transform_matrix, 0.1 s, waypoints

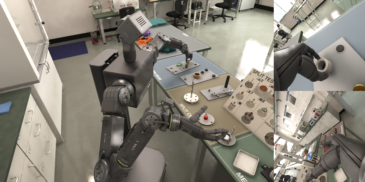R 476 -270 409, 69 73 4, 71 -65 -27, 81, tips 13 -10 103, 18 89 104, 3 90 105, -11 90 102, -24 88 86. L 236 825 32, 0 0 -100, -51 -86 0, 22, tips 13 -14 105, 13 -62 105, 5 -37 55, -8 -34 50, -18 -33 45. Base. Camera 434 -729 852, -36 72 -60, 92 39 -8
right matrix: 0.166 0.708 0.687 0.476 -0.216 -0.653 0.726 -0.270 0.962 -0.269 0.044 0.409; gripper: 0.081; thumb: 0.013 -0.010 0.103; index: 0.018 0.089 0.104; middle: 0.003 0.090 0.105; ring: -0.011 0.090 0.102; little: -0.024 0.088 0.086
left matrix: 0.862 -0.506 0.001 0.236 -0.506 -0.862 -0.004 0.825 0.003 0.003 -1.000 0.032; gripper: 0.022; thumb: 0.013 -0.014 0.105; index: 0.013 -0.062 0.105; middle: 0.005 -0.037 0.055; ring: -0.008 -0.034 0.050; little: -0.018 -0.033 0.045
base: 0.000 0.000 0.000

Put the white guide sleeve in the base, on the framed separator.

right matrix: 0.165 0.708 0.687 0.475 -0.217 -0.653 0.726 -0.271 0.962 -0.269 0.046 0.409
left matrix: 0.862 -0.507 -0.002 0.237 -0.507 -0.862 0.005 0.822 -0.005 -0.003 -1.000 0.054; gripper: 0.008; thumb: 0.014 -0.026 0.103; index: 0.014 -0.050 0.103; middle: 0.005 -0.038 0.053; ring: -0.008 -0.034 0.049; little: -0.018 -0.034 0.043
